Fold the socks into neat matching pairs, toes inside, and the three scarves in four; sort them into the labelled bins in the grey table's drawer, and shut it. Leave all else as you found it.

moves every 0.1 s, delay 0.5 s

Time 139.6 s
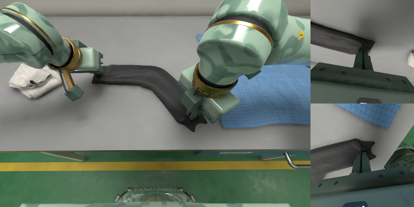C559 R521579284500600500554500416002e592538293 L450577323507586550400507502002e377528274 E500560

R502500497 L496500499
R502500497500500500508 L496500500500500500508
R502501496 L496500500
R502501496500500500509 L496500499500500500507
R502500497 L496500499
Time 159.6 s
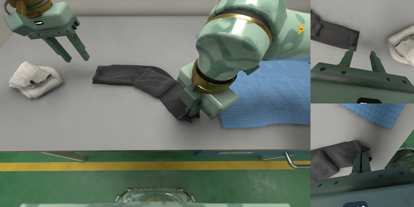C559 R520576286500600500556500417002e592535293 L439565324511599500401511501046e379519275 E500560

R492483509500498500500
R491484511500497501500
R490486513500497501500
R489489514500497500500
R488492515500497500500
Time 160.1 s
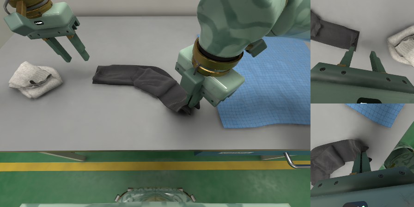C559 R518568289500600500557500418002e589529294 L439565324511599500401511501046e379519275 E500560

R486494515500495501500
R485496515500493501500
R485498516501492500500
R484498516501492500500
R483498515501492501500
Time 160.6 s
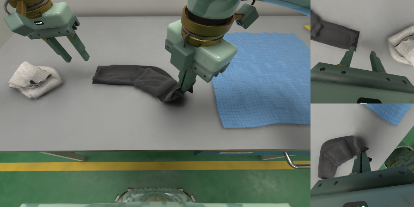C559 R512561297500600499562499421002e584523296 L439565324511599500401511501046e379519275 E500560

R484499514500493501500
R485501512500494500500
R486504510501494500500
R486509509501494501500
R486512509501494501500
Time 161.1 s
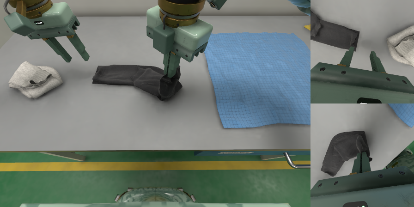C559 R504560306500600499573500431002e575520298 L439565324511599500401511501046e379519275 E500560

R488514508500494500500
R489515507500495500500
R490514505501496500500
R492513504501496500500
R494512503
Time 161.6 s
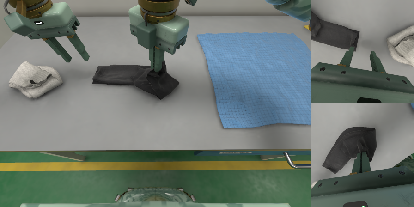C559 R496564312500600500580500440002e567520299 L439565324511599500401511501046e379519275 E500560

R495512502
R496511501
R497509501
R499505501
hold
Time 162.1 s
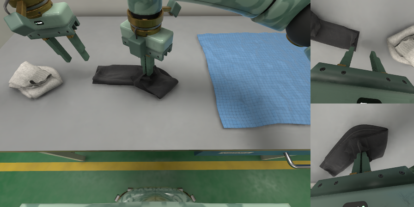C559 R491572315500600500585499447002e562524301 L439565324511599500401511501046e379519275 E500560

hold
hold
hold
hold
hold
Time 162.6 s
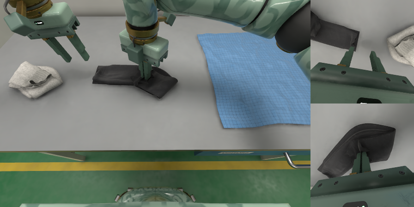C559 R489576316500600500585500447002e561527301 L439565324511599500401511501046e379519275 E500560

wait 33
R500500499500500500511
R499500500
R497499501500500500511
R497499501
R497499501500500500506
R497500501
R497500501
R498501500
hold
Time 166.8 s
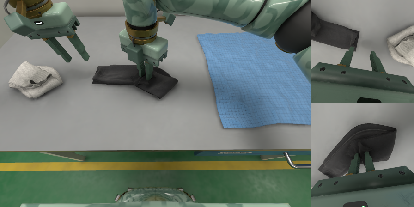C559 R489576316500600500585499447015e560527301 L439565324511599500401511501046e379519275 E500560

hold
R500500500
R497501501
R494501503
R493501504
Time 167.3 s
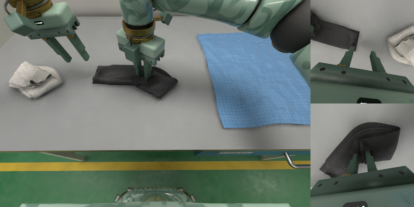C559 R487576317500600499585499447021e558527301 L439565324511599500401511501046e379519275 E500560

R493500503
R493500503
R492500504
R492501504
R493501504
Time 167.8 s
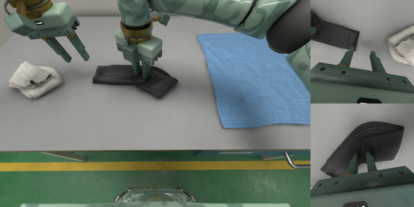C559 R485577318500600499585499447021e556527301 L439565324511599500401511501046e379519275 E500560

hold
hold
hold
R500492499
R500484499
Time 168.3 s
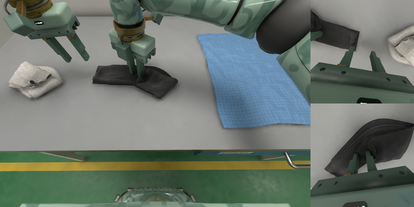C559 R481577321501600499585499447021e551527301 L439565324511599500401511501046e379519275 E500560

R500480499
R500480499
R500482500500499501500
R502484499
R506486498500498500500 L501500499
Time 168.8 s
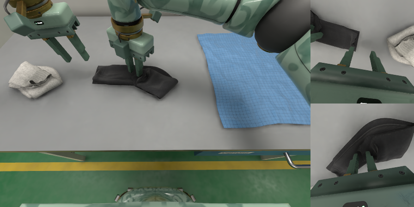C559 R481574321500600500585500447021e551525300 L439565324511599500401511501046e379519275 E500560

R511487497500498500505 L503500499
R516488496500498500500 L504501499
R522488495500498500500 L505501500
R527489494500497500500 L505502500
R531489493500497500505 L506503499
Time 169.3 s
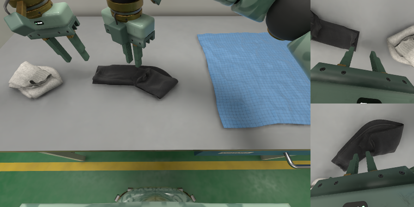C559 R482565320500600500586500448021e552519300 L439565324511599500401511501046e379519275 E500560

R534490492500497500500 L507503499
R536491491 L507503499500499499500
R538491491500498500500 L507504499
R538492492500497499504 L507504499
R537493492500497499500 L506504499
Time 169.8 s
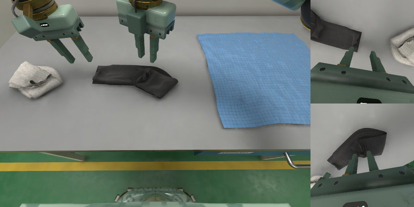C559 R495559318499600500588500452031e565515299 L441566323511599500401511500046e381519277 E500560

R535493493500497500500 L505504499
R532493493500497500500 L505505499
R530493494500496499500 L504505499
R529494495500495499500 L503505499
R527494495500495500500 L503506499
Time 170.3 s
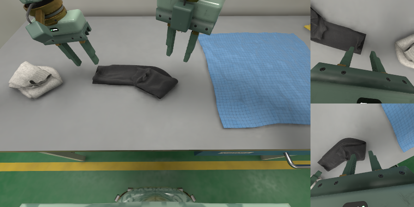C559 R515555314499600500590501457035e585513293 L445569323512599500401512500046e382520279 E500560

R526494494500496500500 L503506500
R526495495500496500500 L503506500
R524495495500496499500 L502506499
R523496495500496499500 L502506499
R521497496501496500500 L502506499
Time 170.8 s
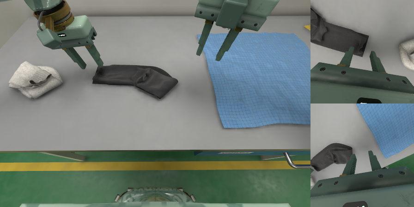C559 R532551311499600500593501464035e599512285 L447572323512599500401512500046e383522280 E500560

R519497497500497500500 L502505500
R517497497500497500500 L501504500
R514498497 L501504499
R509499498500499499500
R503499499
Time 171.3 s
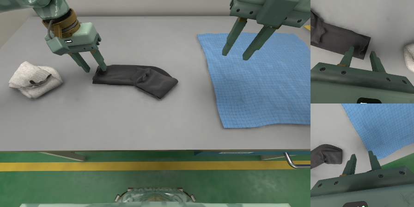C559 R545549308499600500596501471035e610511277 L448576323512599500401512500046e384524281 E500560

hold
L500500500
hold
L500501499
L500501499
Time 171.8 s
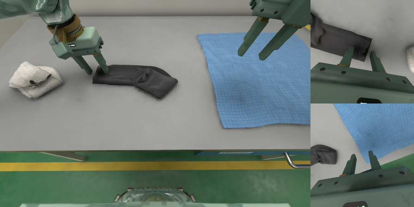C559 R551548308500600500597500474035e613511273 L449577323512599500401512500046e384525281 E500560

L500502500
L500502500
L500502499
L500502499
L500502499
L500502499
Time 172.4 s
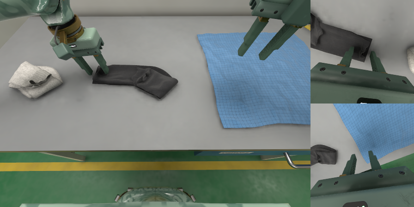C559 R551548308500600500597500474035e613511273 L449578323512599500401512500046e384525281 E500560

L500502499
L500502500
hold
L500502500500500500497
L501502500
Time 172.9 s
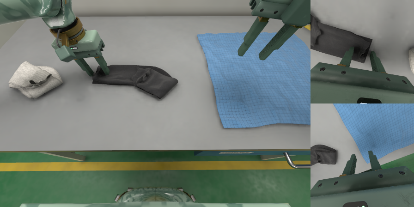C559 R551548308500600500597500474035e613511273 L449580323512599500401512500046e384526281 E500560

L503502500500500499494
L504502500
L504502500500500499494
L505502499
L504502499500501499495
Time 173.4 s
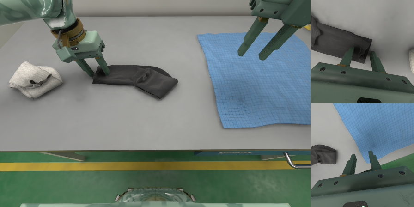C559 R551548308500600500597500474035e613511273 L449580323511599500401511500044e384526281 E500560

L504501500
L504501500500500499494
L504502500
L504502499500500500493
L504501500
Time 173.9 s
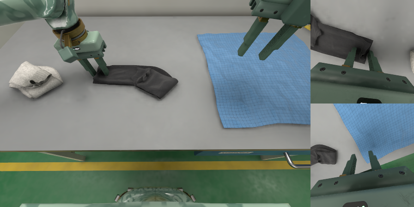C559 R551548308500600500597500474035e613511273 L450580323511599500401511500029e385526282 E500560

L503502500500500500497
L503502499
L503502499500500500495
L504502500
L503502500500500500495
